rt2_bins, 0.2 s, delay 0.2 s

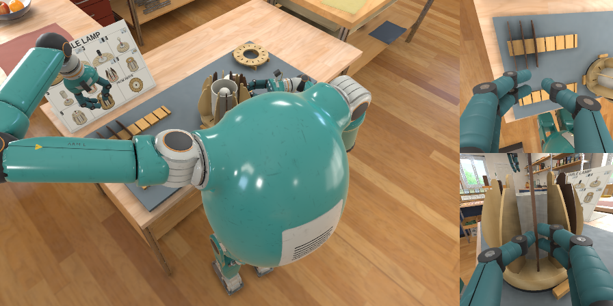R 397 -185 129, 25 97 -1, 97 -25 -2, 0, tips 0 -9 145, 12 7 147, -12 8 146. L 428 338 294, 21 -20 -96, 10 -97 22, 13, tips 0 16 146, 12 -15 147, -12 -14 147. Base. Camera -346 323 953, 50 -30 -81, -48 -88 2

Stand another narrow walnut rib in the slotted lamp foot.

0 128 128 125 128 128 128 255 128 128 128 128 128 128 128 128 128 133 126 119 129 136 128 229 128 128 128 128 128 128 128 128 128 128 128 128
